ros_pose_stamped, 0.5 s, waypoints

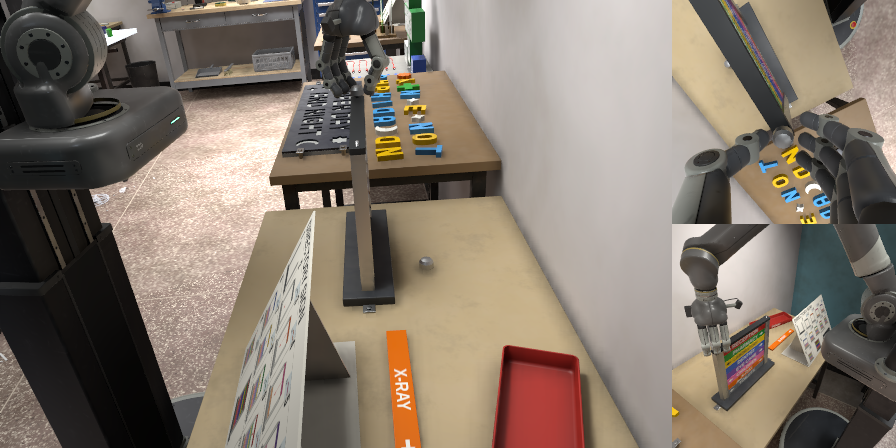R 437 397 343, 0 0 -100, -91 41 0, 38, tips 0 -32 176, 30 29 178, 0 30 178, -30 29 178. Base. Camera 610 -715 623, -19 86 -48, 98 17 -9
pose: {position: {x: 0.4373, y: 0.3969, z: 0.3426}, orientation: {x: -0.545, y: 0.838, z: 0.000, w: 0.001}}
gripper: {position: 0.0383}
thumb: {thumb_x: 0.0000, thumb_y: -0.0320, thumb_z: 0.1759}
index: {index_x: 0.0303, index_y: 0.0289, index_z: 0.1778}
middle: {middle_x: 0.0000, middle_y: 0.0297, middle_z: 0.1784}
ring: {ring_x: -0.0303, ring_y: 0.0286, ring_z: 0.1777}
base: {forward: 0.0000, left: 0.0000, turn_left: 0.000}

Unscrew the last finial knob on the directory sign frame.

pose: {position: {x: 0.4378, y: 0.3973, z: 0.3446}, orientation: {x: -0.049, y: 0.999, z: 0.000, w: 0.002}}
gripper: {position: 0.0384}
thumb: {thumb_x: 0.0000, thumb_y: -0.0326, thumb_z: 0.1758}
index: {index_x: 0.0303, index_y: 0.0293, index_z: 0.1779}
middle: {middle_x: 0.0000, middle_y: 0.0298, middle_z: 0.1783}
ring: {ring_x: -0.0303, ring_y: 0.0290, ring_z: 0.1778}
